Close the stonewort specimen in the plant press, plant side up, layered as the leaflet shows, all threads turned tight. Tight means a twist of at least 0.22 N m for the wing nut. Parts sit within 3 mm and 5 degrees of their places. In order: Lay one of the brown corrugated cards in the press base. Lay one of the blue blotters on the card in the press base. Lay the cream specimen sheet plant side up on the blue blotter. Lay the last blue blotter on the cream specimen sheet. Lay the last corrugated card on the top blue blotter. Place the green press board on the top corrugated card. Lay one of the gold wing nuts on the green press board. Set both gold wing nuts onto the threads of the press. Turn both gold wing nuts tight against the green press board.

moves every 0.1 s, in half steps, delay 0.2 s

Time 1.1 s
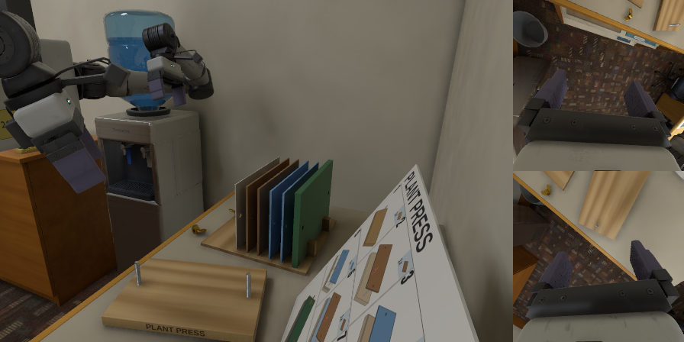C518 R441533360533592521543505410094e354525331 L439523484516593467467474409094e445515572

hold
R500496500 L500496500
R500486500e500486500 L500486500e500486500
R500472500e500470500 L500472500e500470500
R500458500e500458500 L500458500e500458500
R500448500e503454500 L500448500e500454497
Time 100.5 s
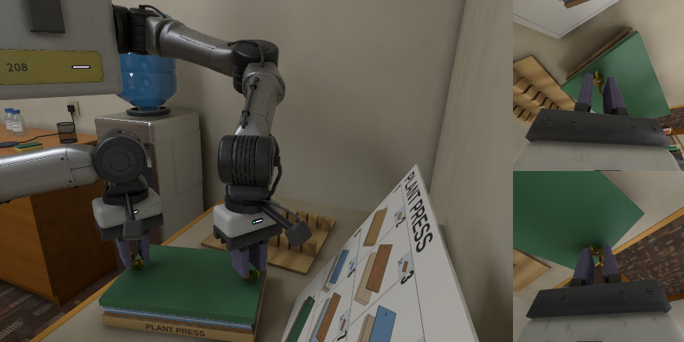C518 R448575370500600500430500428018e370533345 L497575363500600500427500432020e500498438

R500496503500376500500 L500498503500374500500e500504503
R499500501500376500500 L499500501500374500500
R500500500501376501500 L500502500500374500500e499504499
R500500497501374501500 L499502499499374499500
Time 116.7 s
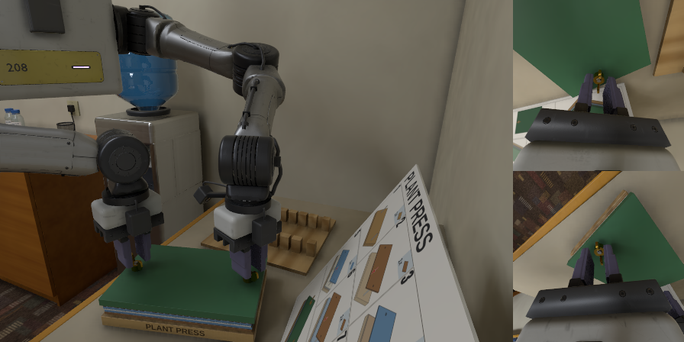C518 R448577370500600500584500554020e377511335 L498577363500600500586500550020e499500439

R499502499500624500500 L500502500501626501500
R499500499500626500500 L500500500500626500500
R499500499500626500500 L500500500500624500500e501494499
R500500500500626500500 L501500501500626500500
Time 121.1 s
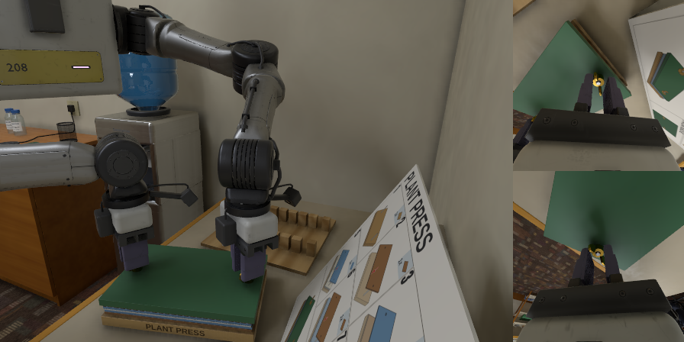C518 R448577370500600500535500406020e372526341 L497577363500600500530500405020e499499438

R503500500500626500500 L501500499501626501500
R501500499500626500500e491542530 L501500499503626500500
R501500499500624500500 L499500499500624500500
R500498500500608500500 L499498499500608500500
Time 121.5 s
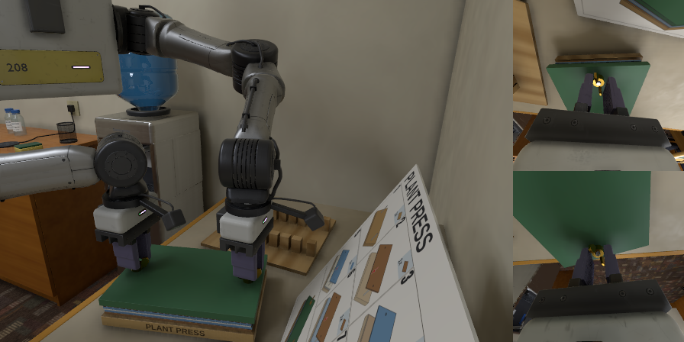C518 R448577370500600500448500415020e370533346 L498577363500600501444500417020e499498437

R499492499499526501500 L500492500500528500500e503490500
R500484497497436500500 L500484500500438500500e504486501
R501484499499386499500 L501484499499386499500e504492504
R501492499500376500500 L500492500500376500500e502498504
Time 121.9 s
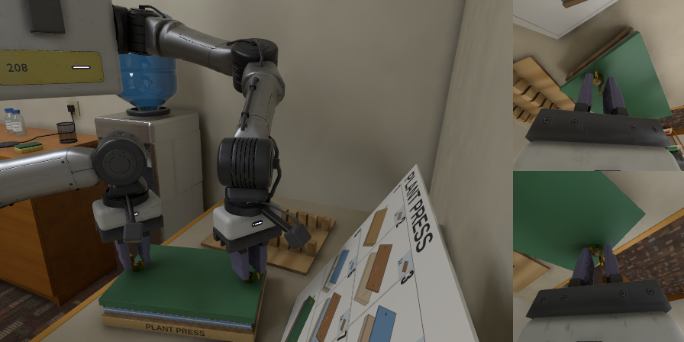C518 R448576370500600500430499428020e370535347 L497576363500600500427500432020e499497438

R499498501501376501500 L499498501499376501500e501502501
R499500501501378501500 L500500500499376499500
R500500500500378500500 L500500500499376499500
R500500500500376500500 L500500500500376500500e499504499
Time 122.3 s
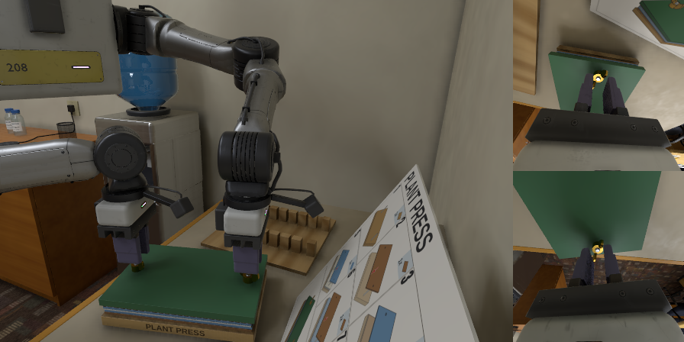C518 R448575370500600500511500401020e372526341 L498575363500600500506500400020e500497438

R500500500500376500500 L500500500500376500500
R500500500501376501500e509472487 L501500499499376499500e499498499
R501498499501376501500 L500502500499376499500
R500498500500376500500 L500500500500376500500
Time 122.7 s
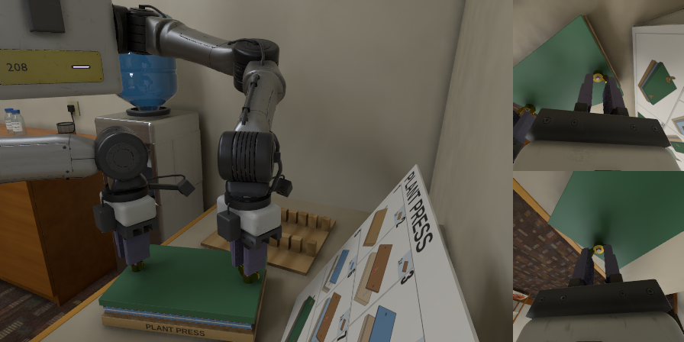C518 R448575370500600500584500446020e374519338 L498575363500600500581500442020e500498438

R500500500500376500500 L499500501500376500500e500502503
R499502499500378500500 L500500500499378499500
R500506500500378500500 L500504500499378499500
R500510500500384500500 L500510500499384501500e497508500
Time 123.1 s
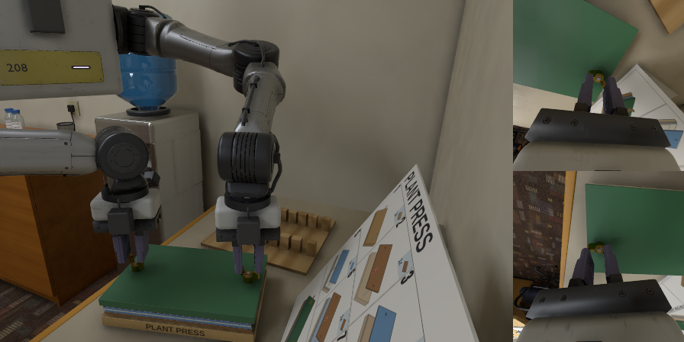C518 R448575370500600500595500531020e376513335 L497575363500600500597500526020e500499438

R500512500500426500500 L500512500499424501500
R499512501501470501500 L500512500500470500500
R501506501
hold
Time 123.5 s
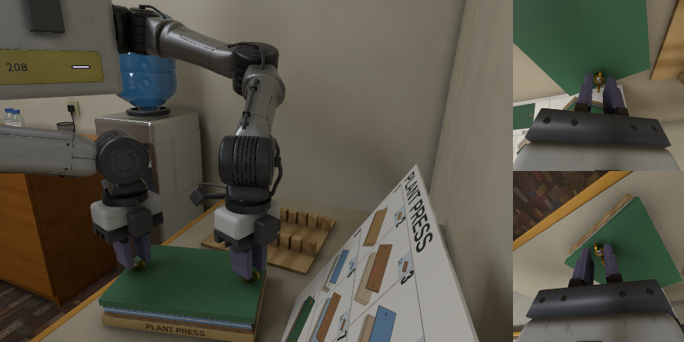C518 R448577370500600500565500576020e377510335 L498577363500600500568500573020e499500438

hold
hold
R499500501500500500480 L500500500500500500480
hold
hold
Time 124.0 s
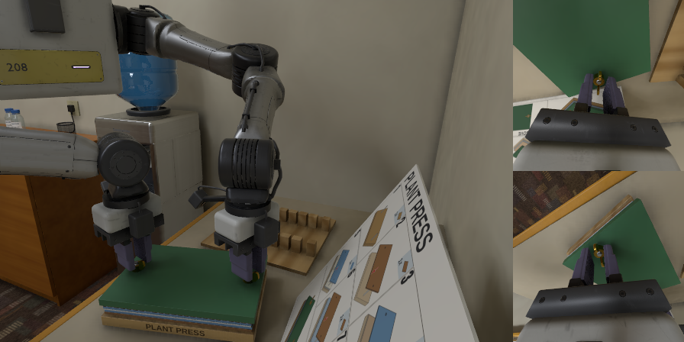C518 R448577370500600500565500576020e377510335 L497577363500600500568500573020e499500438

hold
hold
hold
hold
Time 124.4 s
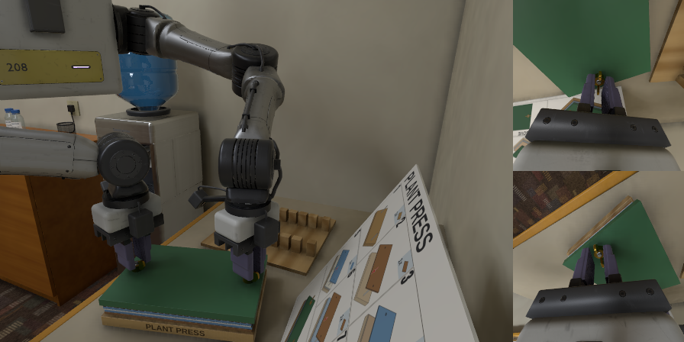C518 R448577370500600500565500576010e377510335 L498577363500600500568500573006e499500438

hold
R497500497500508500500 L500500500500508500500
R497500497499550501500 L500500500500548500500
R497500497499594501500 L500500500500592500500
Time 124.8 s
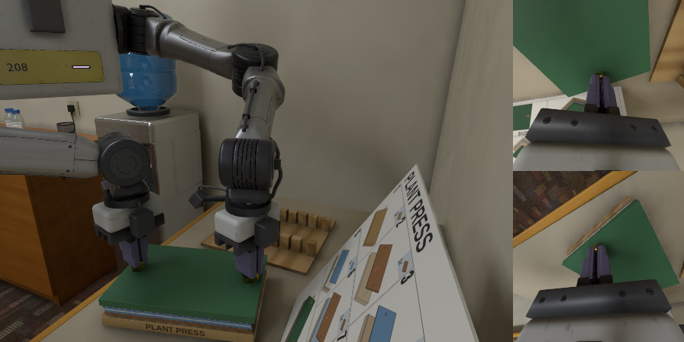C518 R448577370500600500565500576003e377510335 L498577363500600500568500573003e499500438

R499500499500616500500 L500500500500616500500e501494499
R499500499500622500500 L500500500500620500500
R499500499500622500500 L500500500500622500500
R497500497499622501500e486536512 L501500501501622499500e500494497
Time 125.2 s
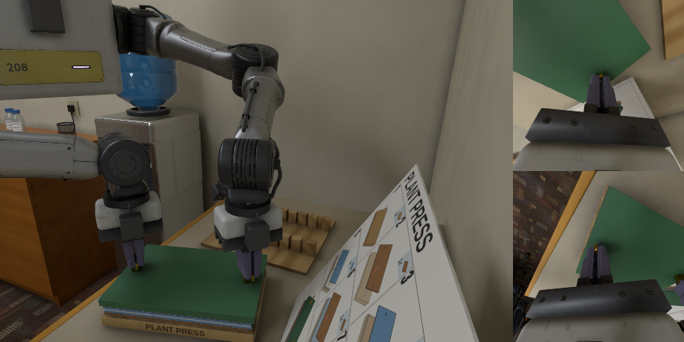C518 R448577370500600500598500522003e376515336 L497577363500600500599500517003e499500438

R497500497500624500500 L501500501503622500500
R499500499500624500500 L503500500503620500500
R497500500500622500500 L503500500501620499500e500494497
R497500500500622500500 L503500500501622499500
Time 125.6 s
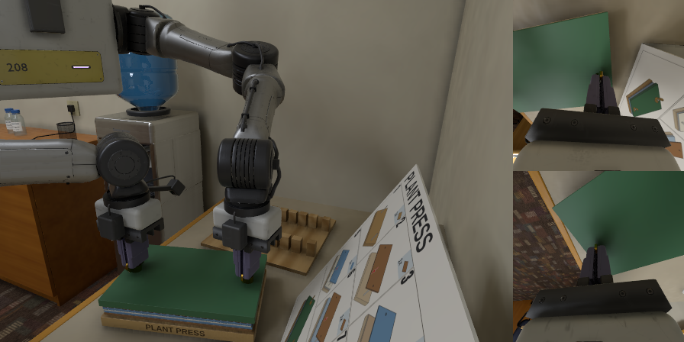C518 R448577370500600500580500440003e373522339 L497577363499600500576500436003e499499438

R497500500501622501500 L503500500501622499500
R497500500501622501500 L504500498500620500500e500496497
R497500500500624500500 L504500498500620500500
R497500500500618500500 L504500498500616500500
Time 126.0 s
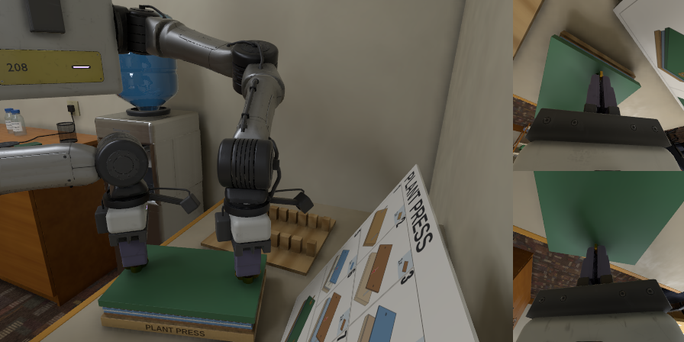C518 R449577370500600500506500400003e371529343 L497577363500600500500500400003e499499438

R497500500500590500500 L504500498500588500500
R499500501500558500500 L504500498500558500500
R499500501500542500500 L503500497500542500500e498494496
R499500501500538500500e495518514 L503500497500538500500
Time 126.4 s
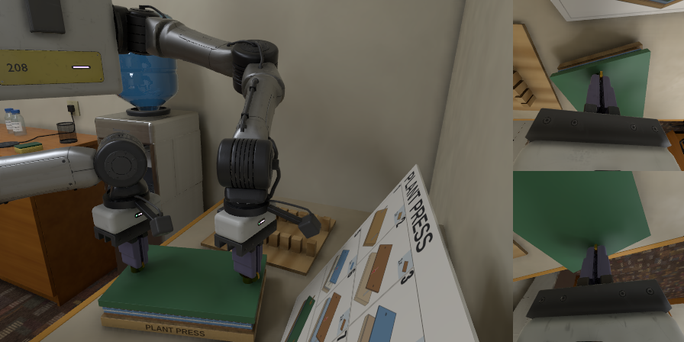C518 R448577369500600500439500421003e370534347 L497577363500600500435500424003e499499438

R497500500500538500500 L503500497500538500500
R497500500500540500500 L503500497500538500500
R497500500500540500500 L503500497500538500500
R497500500500538500500 L503500500500536500500
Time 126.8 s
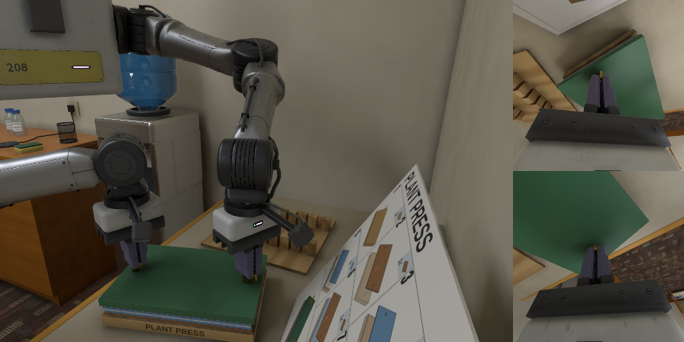C518 R449577370500600500420500439003e370538349 L497577363500600500417500444003e499498437

R497500497499526501500 L503500500501524499500
hold
R497500497
L503500500500504500500
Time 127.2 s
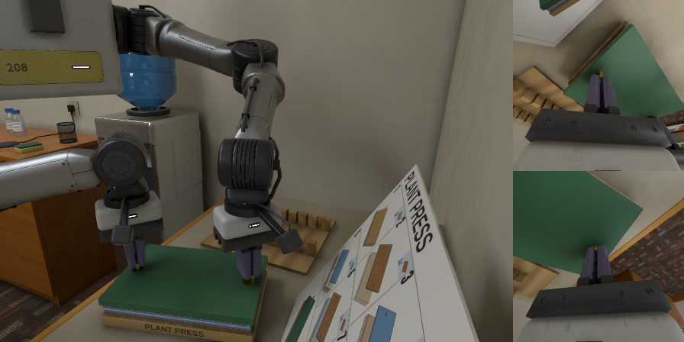C518 R449577370500600500410500456003e369539351 L497577363500600500408500460003e499498437

hold
hold
R500500500500500500500 L500500500500500500500
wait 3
R500500500500500500500 L500500500500500500500
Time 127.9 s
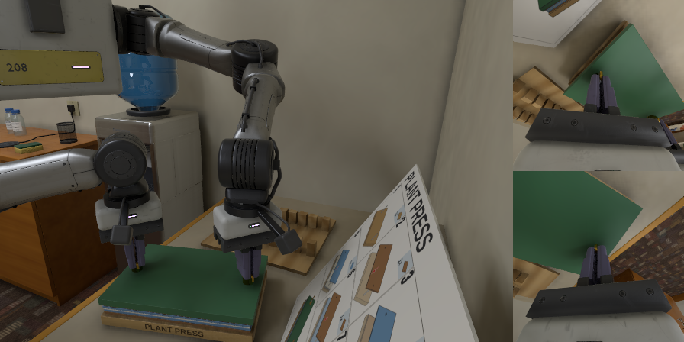C518 R449577370500600500410500456003e370539351 L497577363499600500408499460003e499498437

hold
hold
hold
R500500500500500500517 L500500500500500500517
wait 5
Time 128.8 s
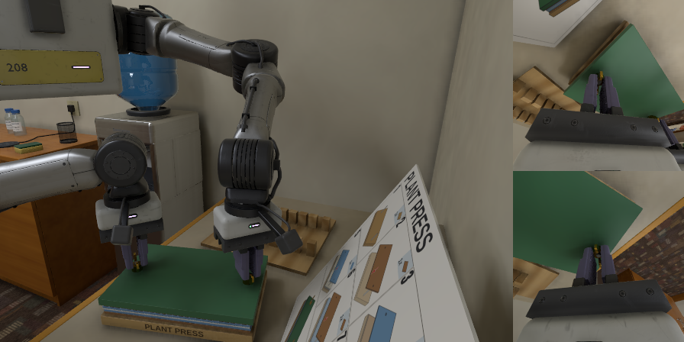C518 R449577370500600500410500456020e370539351 L497577363499600500408499460018e499498437

hold
R500490500500504500500 L500490500500502500500
R497476500500504500540e501488490 L501476501501504499540
R492460500498504496540e495482479 L500460506496502496540
R486446501495502490540e486478471 L495448512490500493540
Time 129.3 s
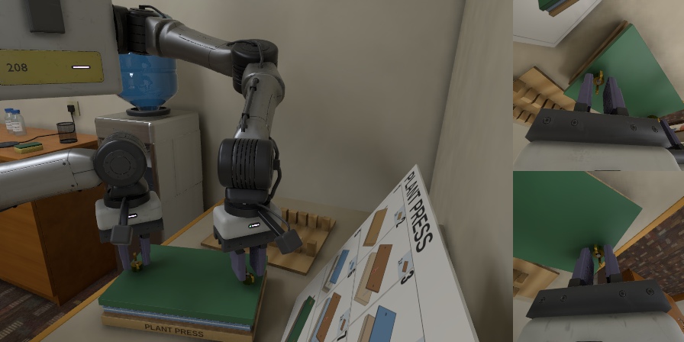C518 R448576370500600500410500457020e370538350 L497576363500600500408500461020e500497438

R476438508493500480540e470472459 L490438523483500489540
R465434514490500472540e456476457 L483434533475500486540
R455436516489500465540 L478434539468500482540
R454436518488500462540 L472436542467500480540
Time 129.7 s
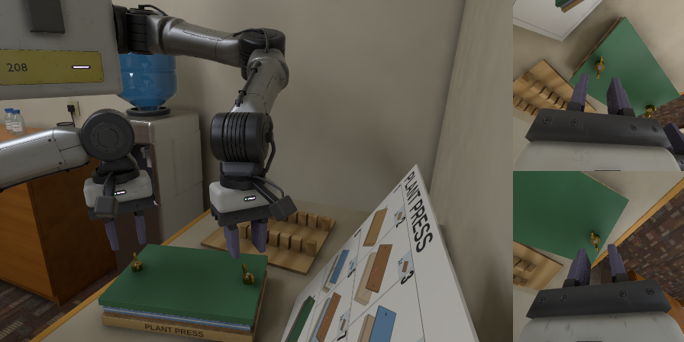C518 R445565371510599496410508458040e364533342 L496565366506599491408502462042e507488447

R458444516490500466540 L475444539468500482539
R466454510490500472532 L479454529474500484500
R479470505494500483500 L487470518484500491500
R492488503 L493486507
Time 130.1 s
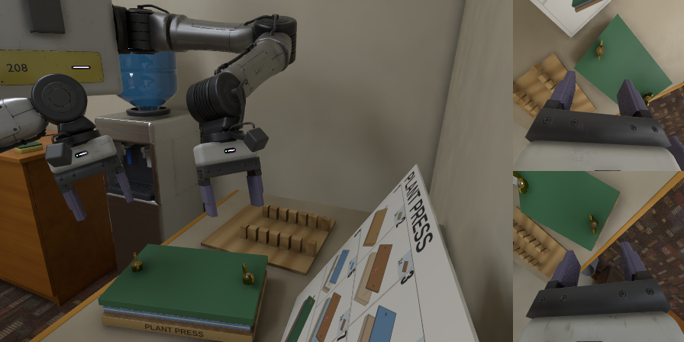C518 R436552374535593488414526456076e353533338 L491552374519593468408505460078e513482461

R500498500499500499500
hold
hold
hold
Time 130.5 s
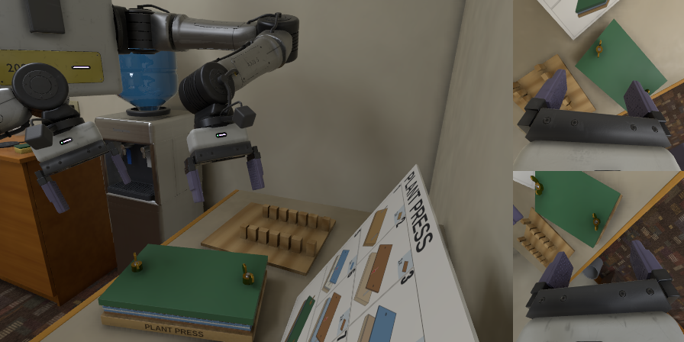C518 R434549375540591485416530456094e352533338 L490549376522591464408506460094e513482462

R500500500
hold
hold
hold
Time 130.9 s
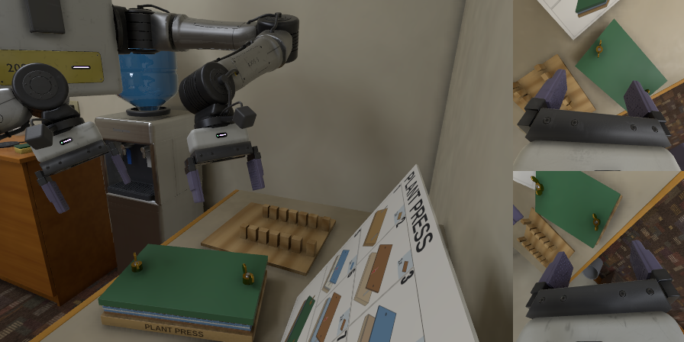C518 R434549375540591485416530455094e352533338 L490549376522591464408506460094e513482462

hold
hold
hold
hold
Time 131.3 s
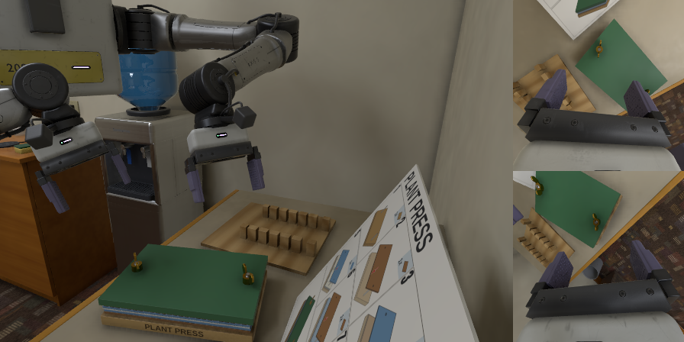C518 R434549375540591485416530455094e352533338 L490549376522591464408506460094e513482462

hold
hold
hold
hold
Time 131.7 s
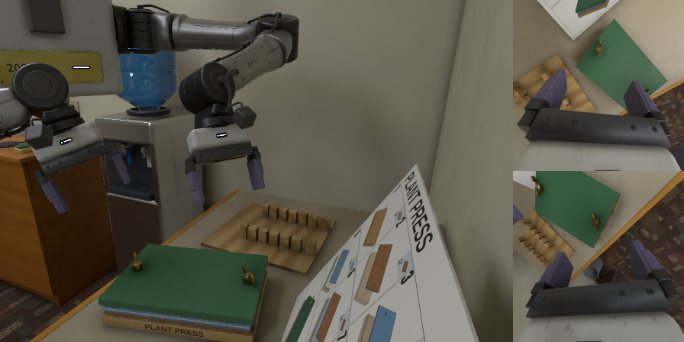C518 R434549375540591485416530455094e352533338 L490549376522591464408506460094e513482462

done
